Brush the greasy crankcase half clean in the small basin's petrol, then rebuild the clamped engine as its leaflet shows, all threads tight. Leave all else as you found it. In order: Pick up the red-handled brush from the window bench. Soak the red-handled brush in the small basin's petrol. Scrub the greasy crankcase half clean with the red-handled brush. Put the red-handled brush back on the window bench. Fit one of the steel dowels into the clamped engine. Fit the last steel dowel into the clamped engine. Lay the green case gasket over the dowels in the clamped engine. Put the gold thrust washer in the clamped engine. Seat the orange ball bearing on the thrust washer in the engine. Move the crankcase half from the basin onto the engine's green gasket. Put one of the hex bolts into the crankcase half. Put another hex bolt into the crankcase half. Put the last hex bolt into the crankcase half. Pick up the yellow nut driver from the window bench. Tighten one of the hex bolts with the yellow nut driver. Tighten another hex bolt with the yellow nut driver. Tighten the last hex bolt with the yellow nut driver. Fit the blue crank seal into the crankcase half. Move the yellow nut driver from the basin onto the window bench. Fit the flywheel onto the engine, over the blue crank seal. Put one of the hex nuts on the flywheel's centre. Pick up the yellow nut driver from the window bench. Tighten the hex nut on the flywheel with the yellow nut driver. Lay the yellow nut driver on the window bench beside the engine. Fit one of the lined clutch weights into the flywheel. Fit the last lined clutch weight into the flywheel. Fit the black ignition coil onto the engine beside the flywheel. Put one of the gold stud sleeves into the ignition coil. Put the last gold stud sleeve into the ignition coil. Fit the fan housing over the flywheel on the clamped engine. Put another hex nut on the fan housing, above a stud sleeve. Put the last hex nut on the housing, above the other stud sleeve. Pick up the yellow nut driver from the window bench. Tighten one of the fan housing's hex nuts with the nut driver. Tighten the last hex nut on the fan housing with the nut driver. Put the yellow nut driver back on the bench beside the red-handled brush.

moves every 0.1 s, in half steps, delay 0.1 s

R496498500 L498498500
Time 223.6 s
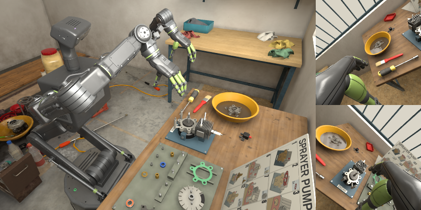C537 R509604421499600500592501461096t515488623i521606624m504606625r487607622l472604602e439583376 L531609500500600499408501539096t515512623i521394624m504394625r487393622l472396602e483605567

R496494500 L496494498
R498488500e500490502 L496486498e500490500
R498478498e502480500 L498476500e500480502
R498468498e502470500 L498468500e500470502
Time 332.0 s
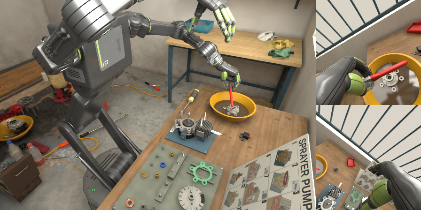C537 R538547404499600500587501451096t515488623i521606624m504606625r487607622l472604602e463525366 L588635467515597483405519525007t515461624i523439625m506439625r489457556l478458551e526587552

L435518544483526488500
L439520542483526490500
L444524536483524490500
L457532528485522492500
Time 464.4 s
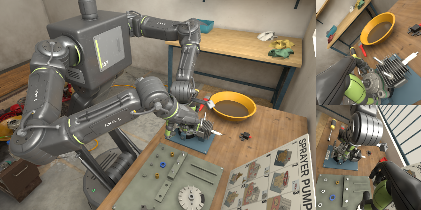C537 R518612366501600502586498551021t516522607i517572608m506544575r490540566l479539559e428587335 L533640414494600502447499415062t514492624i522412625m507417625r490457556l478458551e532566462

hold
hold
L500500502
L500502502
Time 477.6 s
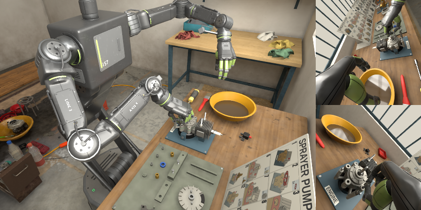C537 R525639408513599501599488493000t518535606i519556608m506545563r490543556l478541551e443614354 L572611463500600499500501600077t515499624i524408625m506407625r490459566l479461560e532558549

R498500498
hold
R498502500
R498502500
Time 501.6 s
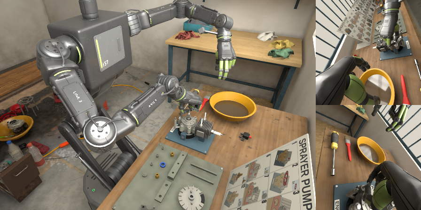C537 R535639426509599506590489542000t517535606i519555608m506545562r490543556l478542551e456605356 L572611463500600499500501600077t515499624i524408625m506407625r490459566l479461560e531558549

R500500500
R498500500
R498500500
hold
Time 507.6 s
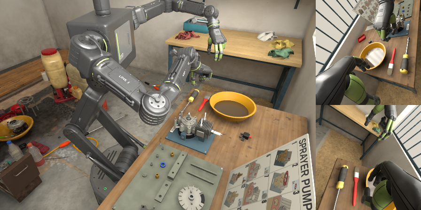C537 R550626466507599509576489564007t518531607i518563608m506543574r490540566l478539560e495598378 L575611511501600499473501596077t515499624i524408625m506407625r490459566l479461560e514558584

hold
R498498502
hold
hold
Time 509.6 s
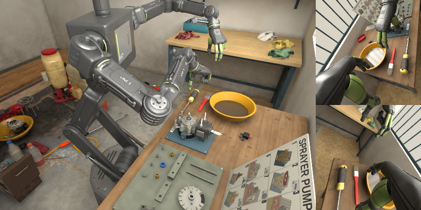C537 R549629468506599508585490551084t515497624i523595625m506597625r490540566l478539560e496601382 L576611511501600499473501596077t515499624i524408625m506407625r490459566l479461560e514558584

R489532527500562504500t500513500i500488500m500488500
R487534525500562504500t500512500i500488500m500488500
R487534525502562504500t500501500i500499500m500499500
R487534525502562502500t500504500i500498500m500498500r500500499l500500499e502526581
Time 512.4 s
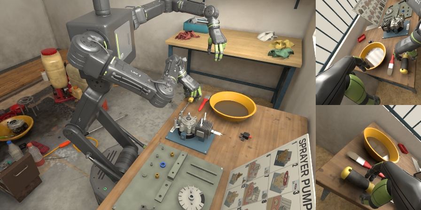C537 R545658482503600505587500451042t515518624i523575625m506575625r490540566l479539560e501610417 L576611512501600499473501596077t515499624i524408625m506407625r490459566l479461560e514558584

R498500500
R498502498
hold
hold
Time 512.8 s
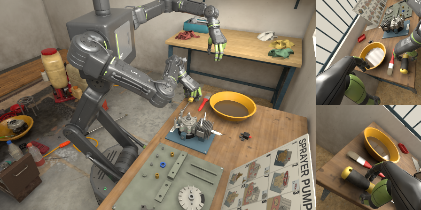C537 R546658483503600505587500451042t515518624i523575625m506575625r490540566l479539560e501611418 L576611512501600499473501596077t515499624i524408625m506407625r490459566l479461560e514558584

hold
R498500500
hold
R496500500
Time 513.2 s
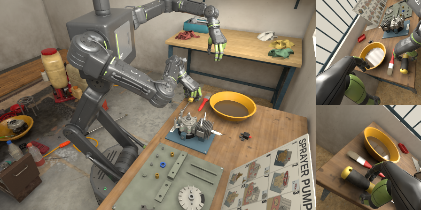C537 R546658482503600505587500451042t515518624i523575625m506575625r490540566l479539560e501611418 L576611512501600499473501596077t515499624i524408625m506407625r490459566l479461560e514558584

hold
R498498498
hold
hold
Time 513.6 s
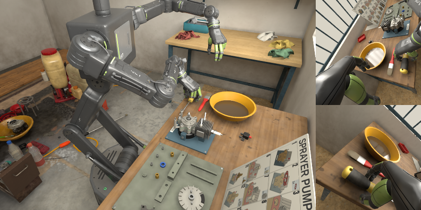C537 R545659483503600505587500451042t515518624i523575625m506575625r490540566l479539560e501611418 L576611512501600499473501596077t515499624i524408625m506407625r490459566l479461560e514558584

R498500498
R498502498
hold
hold
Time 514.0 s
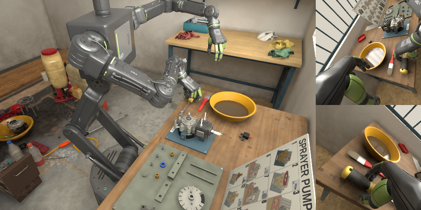C537 R546659482503600505587500451042t515518624i523575625m506575625r490540566l479539560e501611418 L576611512501600499473501596077t515499624i524408625m506407625r490459566l479461560e514558584

hold
R498500500
R498502500
hold
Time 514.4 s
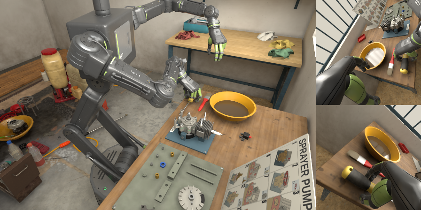C537 R546659482503600505587500451042t515518624i523575625m506575625r490540566l479539560e501611418 L576611512501600499473501596077t515499624i524408625m506407625r490459566l479461560e514558584

hold
Rt501505500i500495500m500495500
hold
Ri500495500m500495500
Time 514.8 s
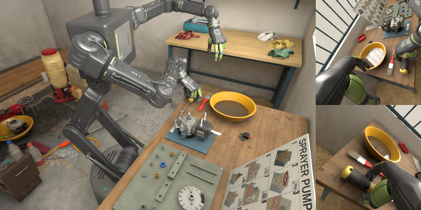C537 R546659483503600505587500451041t514518624i523574625m506574625r490540566l479539559e501611418 L575611512501600499473501596077t515499624i524408625m506407625r490459566l479461560e514558584

Rt500505500i500495500m500495500
Ri500495500m500495500
Rt500505500i501500500m500495500
Rt500506500i500502500m500495500
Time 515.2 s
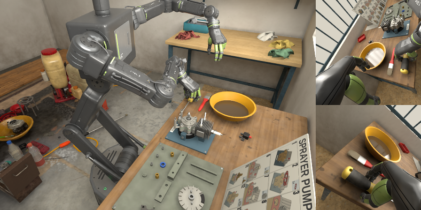C537 R545659483502600505587500451031t515521625i523568626m506567625r490540566l479539560e501611418 L575611512501600499473501596077t515499624i524408625m506407625r490459566l479461560e514558584

Rt500507500m500495500
Rt501507500m500501500
Rt501508500
Rt501508498i500497499m500497499
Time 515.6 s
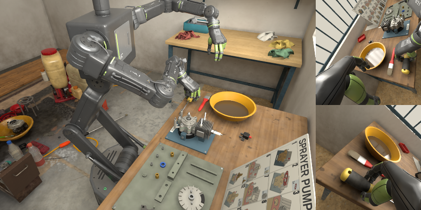C537 R545659483502600505587500451027t515524625i523570626m506563626r490540566l479539560e501611418 L575611512501600499473501596077t515499624i524408625m506407625r490459566l479461560e514558584

Rt502518495i499491498m500490497r500500498l500501498
Rt503527490i499487496m500485494r500500497l500500497
Rt503528489i499488496m499484493r500500497
Rt502527490r500500497l501500498
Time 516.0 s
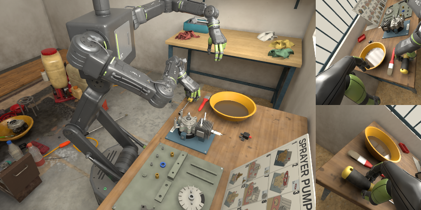C537 R546659483502600505587500451020t516530624i523566625m506563625r490540564l479539558e501611418 L576611512501600499473501596077t515499624i524408625m506407625r490459566l479461560e514558584

Rr500500497l501501498
Rr500500497l501501498
Rr500500497l500500498
hold
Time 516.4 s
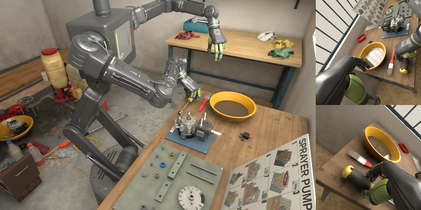C537 R546659483503600505587500451019t516530624i523565624m505563625r490540560l479540555e501611418 L576611512501600499473501596077t515499624i524408625m506407625r490459566l479461560e514558584

R496496498r500501497l500500498
R496484498
R498470498
R498460498t501526490r499501499l500501499
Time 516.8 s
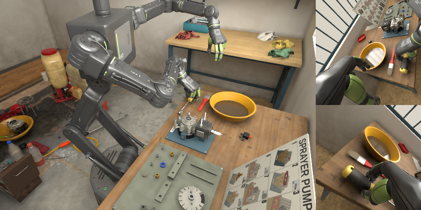C537 R545658482503600505587500451018t516530624i523565624m505562625r491541557l479540552e501611418 L576611512501600499473501596077t515499624i524408625m506407625r490459566l479461560e514558584

R496466498
R496482498
Rr500502499l500501499
R498496500
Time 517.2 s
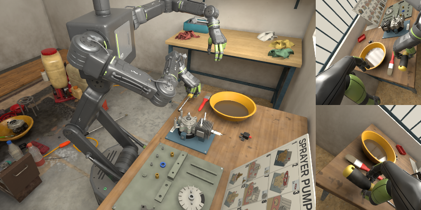C537 R545652482503600505587500451018t515530624i523565624m505562625r490542556l478541551e502609417 L576611512501600499473501596077t515499624i524408625m506407625r490459566l479461560e514558584

hold
R498480498e512480499
R498450498e527450495
R498422498e537426494
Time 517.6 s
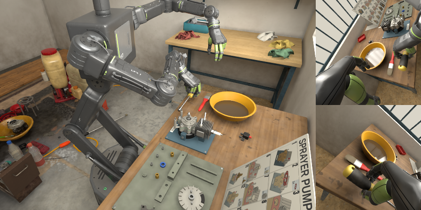C537 R545651482503600505587500451018t515530624i523565624m505562625r490543556l478542551e503607417 L576611512501600499473501596077t515499624i524408625m506407625r490459566l479461560e514558584

R498408496e541406496
R498410496e535404496
R498420498e524414498
R498444498e514438499
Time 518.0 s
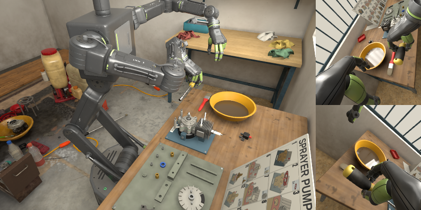C537 R545633482503600505587500451018t515530624i523565624m505562625r490543556l478542551e511589415 L576611512501600499473501596077t515499624i524408625m506407625r490459566l479461560e514558584

R498474498e506470501
R498492498500502500500e502492502
Re500500502
R498498500500500500500
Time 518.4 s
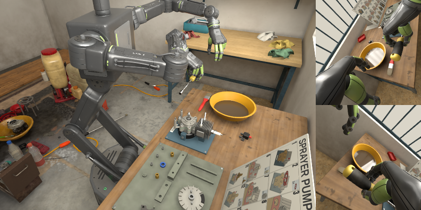C537 R545626482503600505587500451018t515530624i523565624m505562625r490543556l478542551e513580415 L576611512501600499473501596077t515499624i524408625m506407625r490459566l479461560e514558584

hold
R496498498 B500498495
B499493482
B498486464
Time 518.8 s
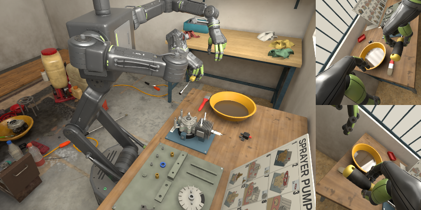C537 R545626481503600505587500451018t515530624i523565624m505562625r490543556l478542551e513581414 L576611511501600499474501597077t515499624i524408625m506407625r490459566l479461560e514558583

B497480450
B496476442
B496476441
Rt501525491m500484493 B496479448
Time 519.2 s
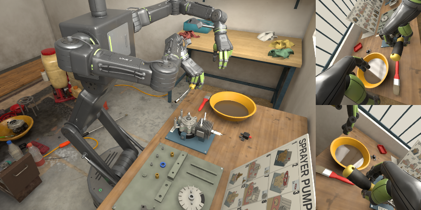C537 R542626458503600504579500439018t515530624i523565624m505562625r490543556l478542551e500581396 L576611483500600499488501599077t515499624i524408625m506407625r490459566l479461560e526558564

B497485462
B499492480
hold
hold
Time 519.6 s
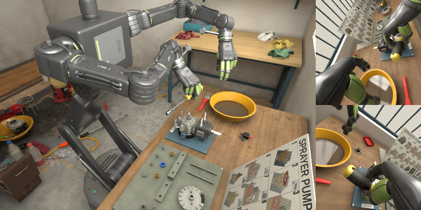C537 R535626439504600504571500430018t515530624i523565624m507562625r490543556l478542551e488581384 L572611460501600499500501600077t515499624i524408625m506407625r490459566l479461560e533558547

hold
hold
hold
R494496497 L494496497
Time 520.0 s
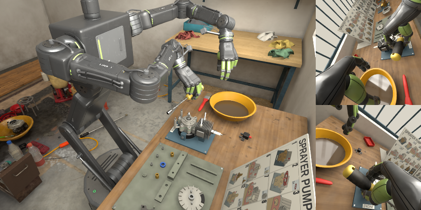C537 R537626441504600504571500430018t515530624i523565624m507562625r490543556l478542551e488581384 L574611461500600499499501600077t515499624i524408625m506407625r490459566l479461560e533558547

Lt500501500i499497500m500499500r500501502
Lt500506500i499493500m499495500r499502516l501502506
Lt500510499i498490500m499491500r497486543l500498528
Lt500511498i498491499m498489500r496452552l496473546
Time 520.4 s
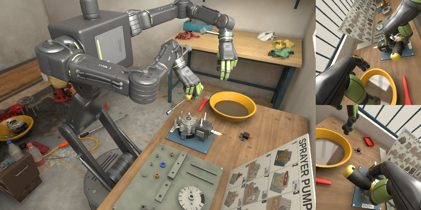C537 R536626440504600504571500430018t515530624i523565624m507562625r490543556l478542551e488581384 L573611461500600499500501600082t515501625i523404625m506406625r490461571l479462562e533558547

Li498495499m499491500r498438535l492439535
Lr500451510l493443512
Lr501480499l498468496
Lr500491498l500489495
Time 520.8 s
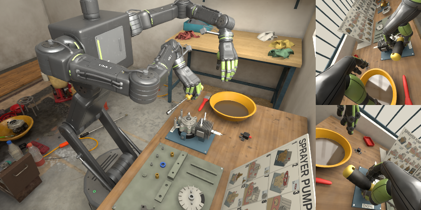C537 R536626440504600504571500430018t515530624i523565624m507562625r490543556l478542551e488581384 L573611461500600499499501600096t515512623i521394624m504394625r487402623l472409608e533558547

Lr500496499l500494497
Ll499495498
Rt502525491m499484492 Ll500498499
Ll500499500
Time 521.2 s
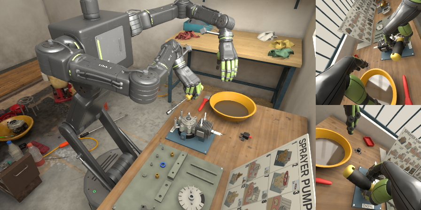C537 R536626440504600504571500430018t515530624i523565624m507562625r490543556l478542551e488581384 L573611461500600499500501600096t515512623i521395624m504393625r487394622l472396602e533558547

hold
hold
hold
hold
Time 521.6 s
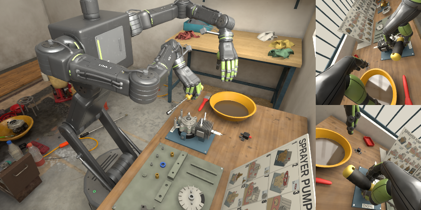C537 R536626440504600504571500430018t515530624i524565624m507562625r490543556l478542551e488581384 L573611461500600499500501600096t515512623i521395624m504393625r487393622l472396602e533558547

hold
hold
hold
Rt503525491m498483491
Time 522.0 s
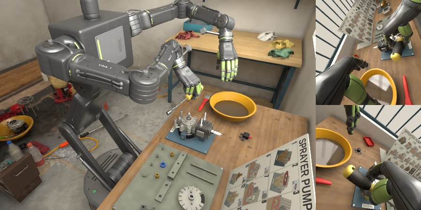C537 R536626440504600504571500430018t515530624i524565624m507562625r490543556l478542551e488581384 L573611461500600499499501600096t515512623i521395624m504393625r487393622l472395602e533558547

hold
hold
hold
hold
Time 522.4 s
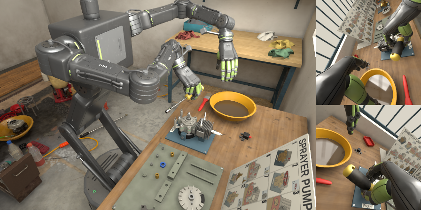C537 R536626440504600504571500430018t515530624i523565624m506561625r490543556l478542551e488581384 L573611461500600499499501600096t515512623i521395624m504393625r487393622l472395602e533558547

hold
hold
hold
hold
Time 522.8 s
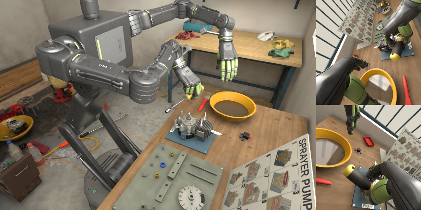C537 R536626440504600504571500430018t515530624i523565624m506561625r490543556l478542551e488581384 L573611461500600499500501600096t515512623i521395624m504393625r487393622l472395602e533558547

hold
hold
hold
hold
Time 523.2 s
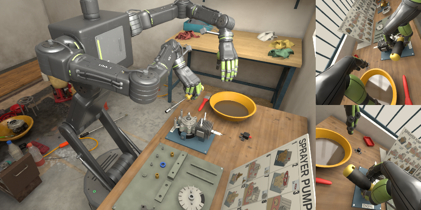C537 R536626440504600504571500430018t515530624i523565624m506561625r490543556l478542551e488581384 L573611461500600499500501600096t515512623i521395624m504393625r487393622l472395602e533558547

hold
hold
hold
Rt501525491
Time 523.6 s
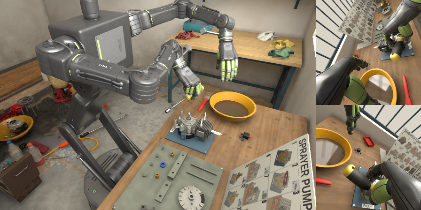C537 R536626440504600504571500430018t515530624i523565624m506561625r490543556l478542551e488581384 L573611461500600499500501600096t515512623i521395624m504393625r487393622l472395602e533558547

hold
hold
hold
hold
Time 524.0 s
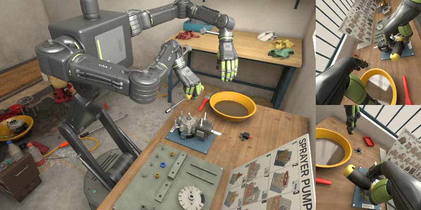C537 R536626440504600504571500430018t515530624i523565624m506561625r490543556l478542551e488581384 L573611461500600499500501600096t515512623i521395624m504393625r487393622l472395602e533558547

R490484479516488486500e482480442 L478478478500482500500t500494502i500503501m500504500r500503500l500502502
R482472460531476469500e454482385 L458460458500462500500t500482502i500512501m500512500r500512500l500509505
R475468449540472466500e429504370 L445448444502452500500i500512501m500512500r500512500
R475470451543470468500e410524378 L440444440502446500500t500488500i500511500m500512500r500511500l501510504
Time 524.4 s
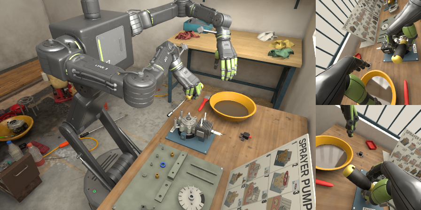C537 R536623437515598516577499436018t515530624i523565624m506561625r490543556l478542551e483578372 L570607457500600499485501599090t515505624i521400626m504399625r487399622l472399604e532555547

R478468456545470470500e393530384 L440442440502444500500t500497500i500510500m500512500r500512500l501511503
R482468458545470472500e380532397 L442442442500442500500t500495500i500504500m500506500r500505500
R482470456549468473500e368530414 L442442440500440500500i500503500m500505500r500505500
R481470452553468475500e365522428 L440438436500438500500i500503500r500503500
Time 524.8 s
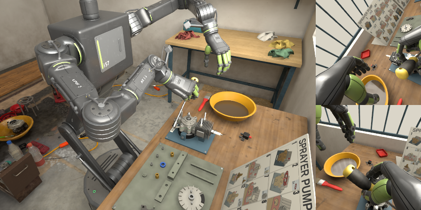C537 R531616428528581551589498455018t515530624i523565624m506561625r490543556l478542551e460584346 L557595444501600500446501584064t515493625i521414626m504414625r487413622l473413609e533543540

R483472452550470479500e387504448 L442442438500442500500t501498500i500502500
R486476460544474482500e421484466 L449450447500450500500t500499500i500502500
R487478469542476486500e458454478 L456456455500456502500t500494500i500502500m500502500
R493480475537480490500 L462462462500462502500t500498500i500501500m500501500
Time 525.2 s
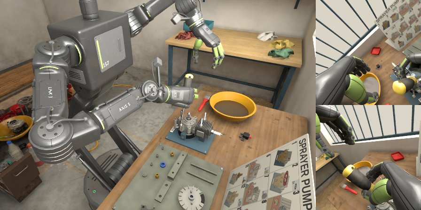C537 R528609419524552582597495475018t515530624i523565624m506561625r490543556l478542551e436585334 L545583430502600500416501555059t515489625i521416626m504416625r487416622l473414609e533526521

R498480476531486493500 L469468471500470500500t500502500
R498482476525488494500e526406501 L472472475500474500500
R496482479523488494500 L474472475500474500500
R493486485524486496500 L474472475500474500500
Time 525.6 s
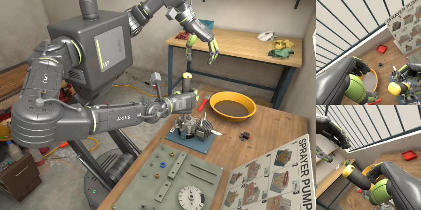C537 R527604413516529594599493486018t515530624i523565624m506561625r490543556l478542551e436567332 L537576422501600500405501532057t515489625i521417626m504417625r487416622l473414609e529517506

R494484481528484497500e517492506 L467466466500468500500
R493478475537480496500 L451452449500454500500
R490480477534480498500 L443458444500448500500
R493490487518488498500 L454488455500456500500
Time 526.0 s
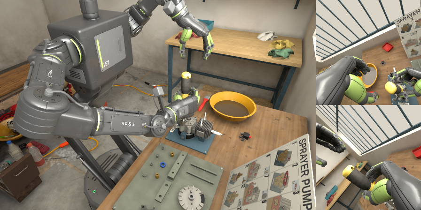C537 R525600409503507600600492497018t515530624i523565624m506561625r490543556l478542551e440564333 L530568414500600500400500505058t515490625i521417626m504417625r487416622l473414609e521510490

R498496500 L473508473500472500500
L489506493
hold
hold
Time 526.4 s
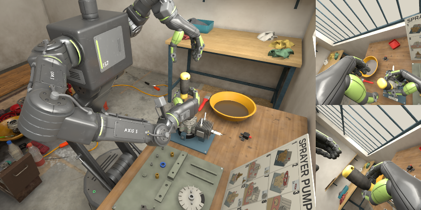C537 R524598406498498600600491502018t515530624i523565624m506561624r490543556l478542551e442565334 L523567406500600500402500482058t515490625i521417626m504417625r487416622l473414609e515509477

hold
hold
L495516485504500496500
L493534475507500495500
